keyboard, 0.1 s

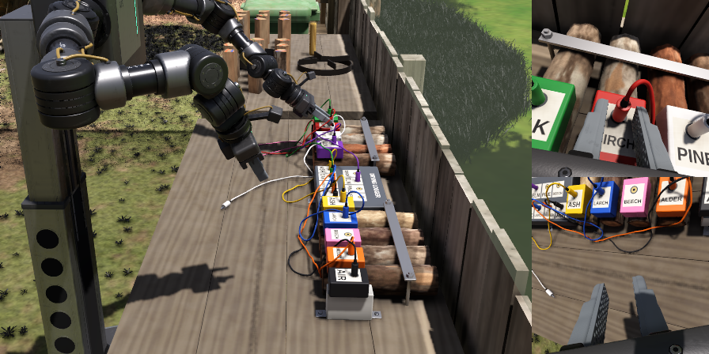R -15 556 1252, 35 85 40, 30 30 -90, 27. L 203 732 2053, 81 59 -3, -3 0 -100, 27. Base. Camera 1701, 0 42 91, 100 0 0

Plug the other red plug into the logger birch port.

L> a3 r2
